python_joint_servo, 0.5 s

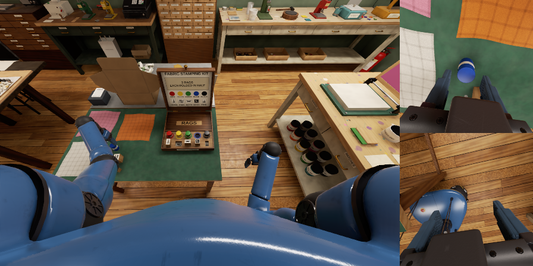R joints 22 -8 114 0 -106 -22, 360 -330 872, 0 0 -100, 0 -100 0, 94. L joints 41 36 54 0 -91 -41, 503 587 883, 0 0 -100, 0 -100 0, 54. Torso joints 745. Base. Head 0 58. Camera 99 0 1657, 53 0 -85, 0 -100 0
right.servo_j([0.389, -0.139, 1.984, 0.001, -1.844, -0.389])
right.gripper.move(0.094)
left.servo_j([0.721, 0.635, 0.948, 0.002, -1.584, -0.718])
left.gripper.move(0.054)
torso.move(0.745)
base.move(0.000, 0.000, 0.000)
head.move(0.001, 1.012)

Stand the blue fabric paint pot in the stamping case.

left.servo_j([0.718, 0.648, 0.823, -0.005, -1.468, -0.715])
head.move(0.004, 1.012)
